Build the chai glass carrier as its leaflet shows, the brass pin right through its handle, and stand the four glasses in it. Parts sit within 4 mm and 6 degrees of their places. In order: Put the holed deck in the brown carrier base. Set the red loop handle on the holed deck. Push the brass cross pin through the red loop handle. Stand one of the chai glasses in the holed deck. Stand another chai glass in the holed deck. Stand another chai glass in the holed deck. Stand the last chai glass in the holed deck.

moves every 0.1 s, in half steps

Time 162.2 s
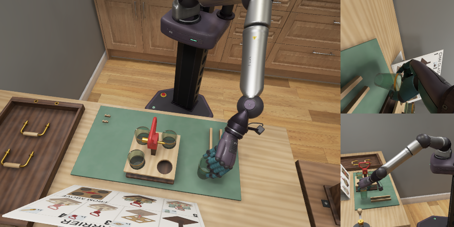C552 R539665319441580499503500400033t515513625i515579626m506544574r490540566l479539559e572571421

Rt500499500i500499500
R500484503t500505499i500495499m500500499l500500499
R500462503t501511498i501489498m500500497r500500497l500500497
R500434503500508500500t501516498i501486498
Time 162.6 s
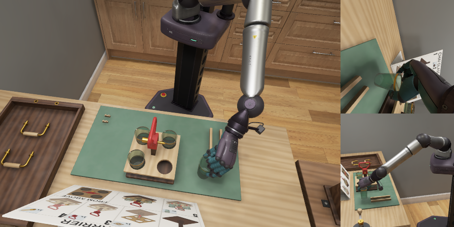C552 R539664319441580499503500400032t515514624i515578626m506544574r490540566l479539559e572570421

R498410501500520500500m500500497r500500497
R474412499500532500500t500516498i501485498m500500497r500500497l501501498
R432432498500540500500m500500497l501501498
R390456496502544499500m500500497r500500497l501501498
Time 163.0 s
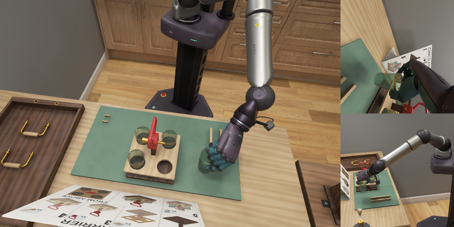C552 R536650319441581507488500401031t515515624i515578625m506544569r490540561l479540555e568564422

R365470495502546499500t501515498m500500497r500500497l500500498
R360476496499546498500
R366478497500544500500m500500497r500501497l500500498
R390488499500536500500
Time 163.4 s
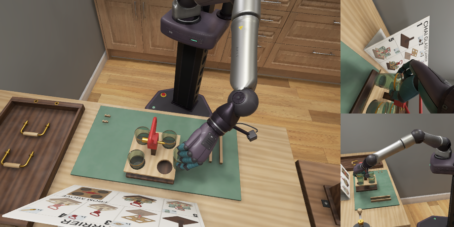C552 R514646319446581523462501407031t515515624i515577625m506544566r490540558l479540553e558567415

R426504500500524500500
R461514504m500501498r500501499l500501499
hold
R495504504498502501500
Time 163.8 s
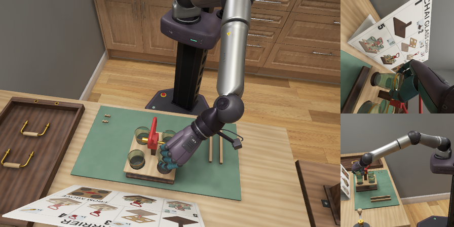C552 R504647319449581528453501412031t515515624i515577625m506544563r490541557l478541552e553570412

Rr499501499l500501499
hold
R500498503500500500500
hold
